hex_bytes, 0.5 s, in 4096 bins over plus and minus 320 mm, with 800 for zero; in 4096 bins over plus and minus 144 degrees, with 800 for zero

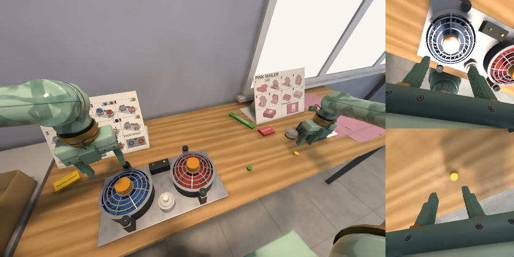R 523 481 432, -1 100 0, 100 1 8, 44. L -243 343 215, 0 100 0, 88 0 48, 70. Base. Camera 1384, 0 67 74, 100 0 0

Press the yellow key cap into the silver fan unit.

81483B8CA8008008009938008008008008008005D6800800800
